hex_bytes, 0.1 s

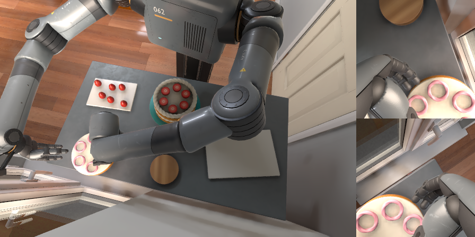R -438 671 94, 74 67 8, -67 74 -6, 64, tips 17 6 124, 27 87 124, 6 87 124, -16 87 121. L -270 669 112, -74 67 -7, -66 -74 -7, 64, tips 17 -6 124, 27 -87 125, 6 -87 124, -16 -87 121. Base. Camera 1614, 0 95 33, 100 0 0

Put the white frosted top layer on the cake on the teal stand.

7FA87286A8008008005598008008008008008008008008008008008007E978086E80080080053E800800800800800800800800800800800800800800800
